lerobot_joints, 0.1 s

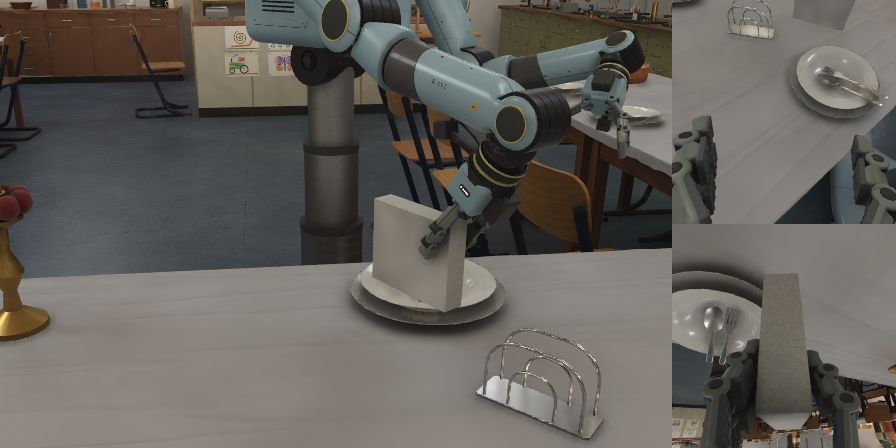R joints 57 14 22 7 -112 -1, 490 -375 167, -54 11 -84, -22 -98 1, 34. L joints 26 0 80 53 -98 -73, 519 54 231, 3 -80 -60, -100 -7 4, 104. Torso joints 564. Camera 922 -1138 518, -59 73 -34, 78 62 0
{"right_j1.pos": 56.9, "right_j2.pos": 14.2, "right_j3.pos": 21.9, "right_j4.pos": 7.0, "right_j5.pos": -112.4, "right_j6.pos": -0.6, "right_grip.pos": 33, "left_j1.pos": 26.1, "left_j2.pos": -0.5, "left_j3.pos": 80.4, "left_j4.pos": 53.4, "left_j5.pos": -97.5, "left_j6.pos": -72.6, "left_grip.pos": 100, "t1.pos": 564.2}

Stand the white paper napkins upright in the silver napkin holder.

{"right_j1.pos": 55.9, "right_j2.pos": 13.6, "right_j3.pos": 24.3, "right_j4.pos": 13.1, "right_j5.pos": -113.1, "right_j6.pos": 10.5, "right_grip.pos": 31, "left_j1.pos": 27.5, "left_j2.pos": -1.0, "left_j3.pos": 77.5, "left_j4.pos": 55.1, "left_j5.pos": -98.2, "left_j6.pos": -77.6, "left_grip.pos": 100, "t1.pos": 564.2}
